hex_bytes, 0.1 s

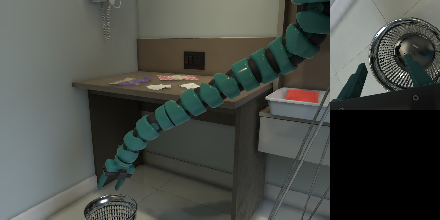R -235 582 1034, -49 86 13, 78 36 52, 67. Camera 943, 0 25 97, 100 2 0

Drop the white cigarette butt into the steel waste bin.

7DC7F97997E577B86F64E
